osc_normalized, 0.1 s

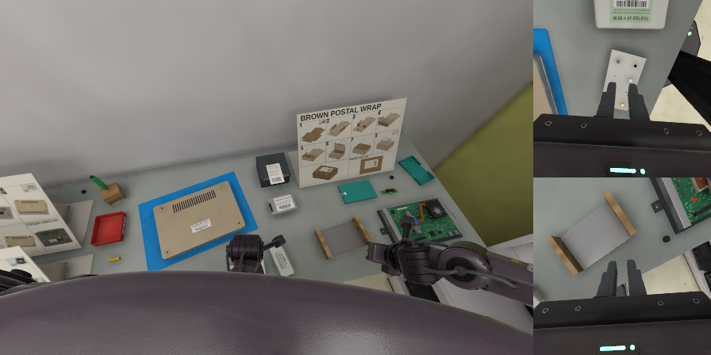R 312 -300 138, 34 -3 -94, -10 -99 0, 14. L 244 62 88, 0 0 -100, -90 -43 0, 17. Base. Camera 121 5 812, 52 5 -85, 9 -100 0

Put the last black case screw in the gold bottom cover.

[-0.001, -0.003, -0.001, 0.000, 0.000, 0.000, 0.74, -0.020, -0.041, -0.063, 0.001, 0.000, 0.165, 0.69, 0.000, 0.000, 0.000]
